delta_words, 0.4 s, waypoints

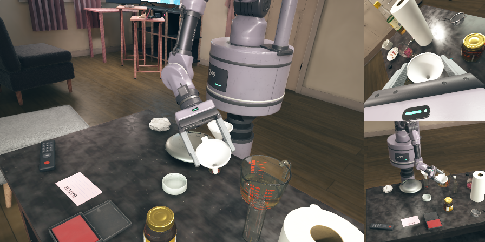R 104 390 587, 41 61 -68, -91 30 -28, 90. Camera 603, 2 45 89, 100 -5 0

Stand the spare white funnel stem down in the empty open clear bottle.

R right 109 up 42 near 79 tipnear 16 cw 7 tipleft 11 close 2
